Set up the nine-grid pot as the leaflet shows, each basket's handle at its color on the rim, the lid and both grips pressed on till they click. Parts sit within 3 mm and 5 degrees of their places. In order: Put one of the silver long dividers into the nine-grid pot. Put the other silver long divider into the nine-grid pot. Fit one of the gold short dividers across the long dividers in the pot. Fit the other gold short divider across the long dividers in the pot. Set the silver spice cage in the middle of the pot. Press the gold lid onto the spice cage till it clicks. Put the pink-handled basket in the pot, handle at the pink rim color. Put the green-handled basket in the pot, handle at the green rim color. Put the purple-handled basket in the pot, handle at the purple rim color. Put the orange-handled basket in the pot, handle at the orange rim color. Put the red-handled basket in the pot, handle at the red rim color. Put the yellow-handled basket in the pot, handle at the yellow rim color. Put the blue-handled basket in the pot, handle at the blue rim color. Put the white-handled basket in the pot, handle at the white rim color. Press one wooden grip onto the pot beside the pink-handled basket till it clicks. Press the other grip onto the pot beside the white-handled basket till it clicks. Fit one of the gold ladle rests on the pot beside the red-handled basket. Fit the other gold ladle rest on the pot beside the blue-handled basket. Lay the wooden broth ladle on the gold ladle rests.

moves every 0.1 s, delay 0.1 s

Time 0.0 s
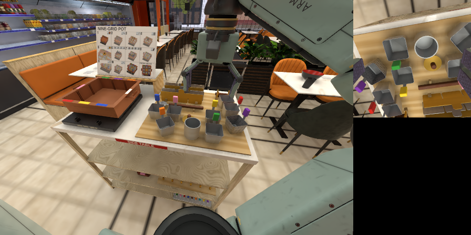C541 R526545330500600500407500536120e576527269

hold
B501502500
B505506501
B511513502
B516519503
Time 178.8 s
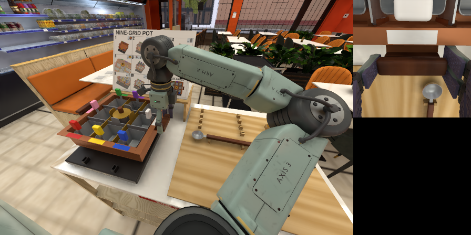C541 R490580334500600500525500597086e569542298

hold
hold
hold
R500490500
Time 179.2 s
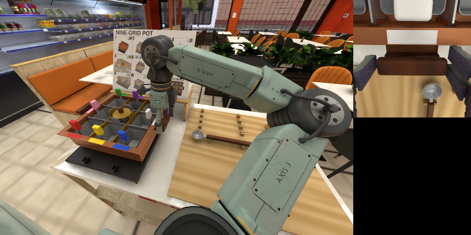C541 R490580334499600500525500597094e569542298

R502479500500501500460
R513474500500506499460
R526475501501511499460
R538483503502516500460
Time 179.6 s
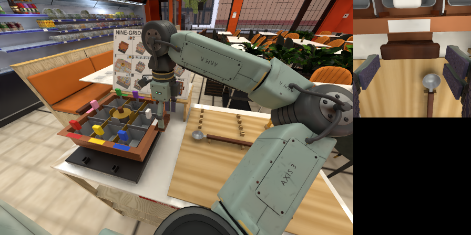C541 R495570334500600501533499594080e571538293

R545493505502518500460
R550500507502518500460
R551503508502518500466
R553505509503518499500
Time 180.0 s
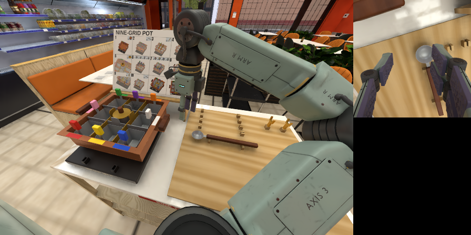C541 R516568337500600504558497582044e580541280

R554505510503518499500
R552506509503518500500
R552506509503519500500
R552505509503519500500
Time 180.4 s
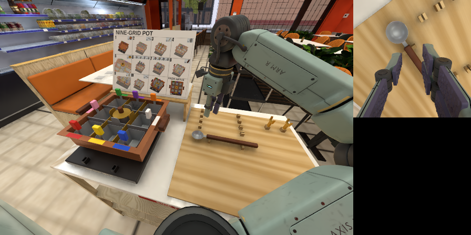C541 R540571341502600508578494562028e587545268

R553505509504518500500
R553505509504518501500
R554505509503519501500
R552506509503518501500
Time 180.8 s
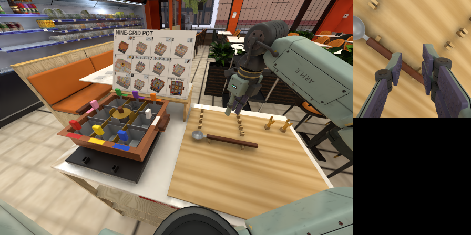C541 R563573345502599512592493537028e591548260

R552506509504518501500
R552506509504518501500
R553506509503519501500
R552506510504518502500
